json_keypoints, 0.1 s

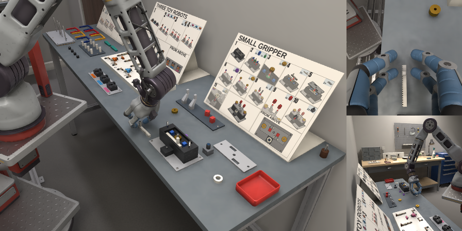R 571 235 36, -50 29 -82, 50 87 1, 22, tips 18 -19 147, 18 19 147, -18 19 147, -18 -19 147. Camera 1030 -471 619, -34 75 -56, 91 41 0
{"arm": {"points": [631.3, 200.6, 134.4, 560.9, 217.3, 36.4, 581.7, 253.6, 36.6], "thumb": [18.4, -18.8, 146.8], "index": [18.4, 19.0, 146.7], "middle": [-18.4, 19.0, 146.8], "ring": [-18.4, -19.1, 146.5]}}

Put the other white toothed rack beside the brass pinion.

{"arm": {"points": [631.2, 200.7, 134.8, 562.2, 219.6, 36.7, 580.5, 251.4, 36.9], "thumb": [18.4, -14.8, 146.8], "index": [18.4, 15.0, 146.7], "middle": [-18.4, 15.0, 146.8], "ring": [-18.4, -16.1, 146.5]}}
